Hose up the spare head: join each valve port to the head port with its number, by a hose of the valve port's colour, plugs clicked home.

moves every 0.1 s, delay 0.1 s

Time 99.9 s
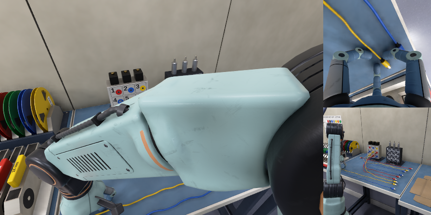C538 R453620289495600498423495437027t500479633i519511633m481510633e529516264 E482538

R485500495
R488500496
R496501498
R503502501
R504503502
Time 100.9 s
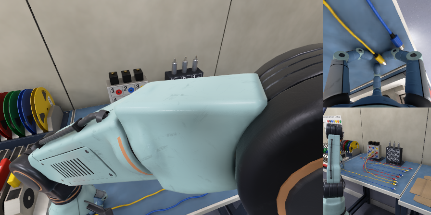C538 R449621288495600498423495437026t500480632i518511632m481510633e525517265 E482538

Rt500503501m505498500
Rt500503501i496497500m505498500
Rt500503501i500499500m505498500
Rt500499500m501500499
Rt500506496i489494492m510494492
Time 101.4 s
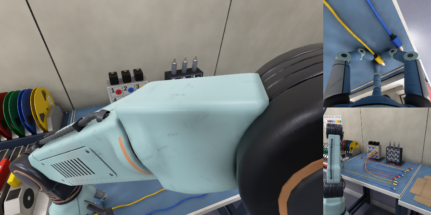C538 R449621288495600499423495437018t500483632i515509633m486508633e525517265 E482538

Rt500514490i479488482m520489482
Rt500520485i472485472m526485473
Rt500519486i473484474m525488476
Rt500516489m523492480
Ri477481476
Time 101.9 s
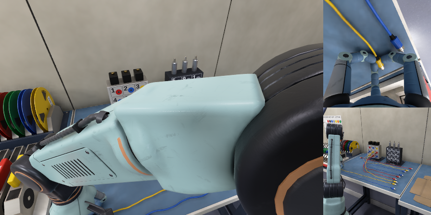C538 R449622288495600498423495437007t500489627i508512629m491498627e525517265 E482538

Rt500513492i480482480m520496485
Rt500510494i485483485m517499489
R500495500t500507496i489485489m514501492
R500484500500501500500t500504498i492486493m511503496
R502474505500503501500t500503499i494488494m509504497
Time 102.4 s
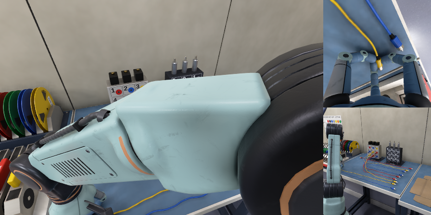C538 R449620288495600498423495437008t500489629i507513630m490497628e525517265 E482538

R507470515501508502500t500502499i495489495m507505498
R512468526502514504500t500502499i495491495m506505499
R515469533502519505500m505505499
R516470538503522505500t500501499i494493494m504505499
R517471539503522505500
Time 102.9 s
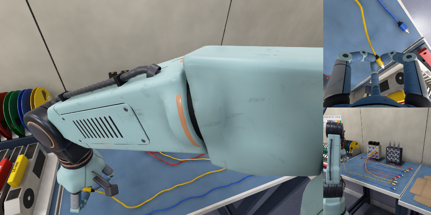C538 R455602303487599504408490461010t500488630i511511633m490499629e537513261 E482538

R518472539503522505500m504504499
R518473540503522506500i493494494
R517476541503523506500t500502499i492494494m504503499
R518478542504524506500
R519481544504525506500
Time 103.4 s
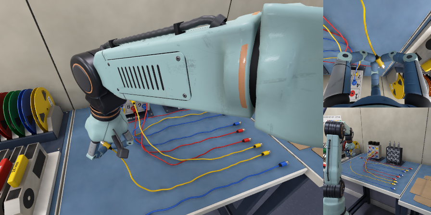C538 R464588323481597514402481498010t500488630i511512632m490499629e542512260 E482538

R519485544504525506500
R519490546504526506500i492494494
R520494546504526506500
R520498546504526506500t500501500
R520500546504526506500m504502500
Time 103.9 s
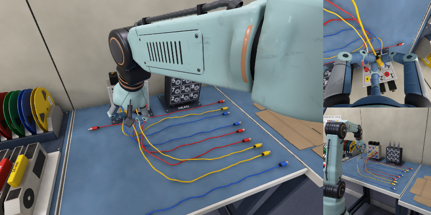C538 R475582349480593530415468543010t500488630i510512632m490499629e542512261 E482538

R518502546504526507500i492494494
R515504544503524506500
R511508540503518504500
R504512534503511503500
R498513525501506501500
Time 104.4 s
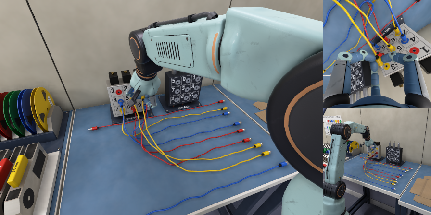C538 R484584373485590542443458571010t500487631i510512632m489498630e537516270 E482538

R496511517m503502499
R496508511501500500500
R498504506
R499502502
hold
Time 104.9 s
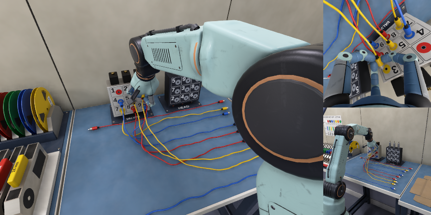C538 R482589380486589543446457572010t500487631i510512632m489498630e533520278 E482538

hold
hold
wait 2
R497501505502505503500
R494501509503508506500
R495501509502506505500
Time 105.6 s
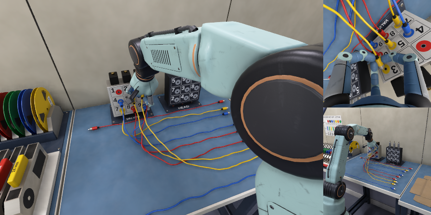C538 R481589382485587546452453574010t500487631i510512632m489498630e533520278 E482538

R497501508501504502500
R498501506
R498500504501500500500
R500498502502498500500t500502499
R501497501503496499500i493495495
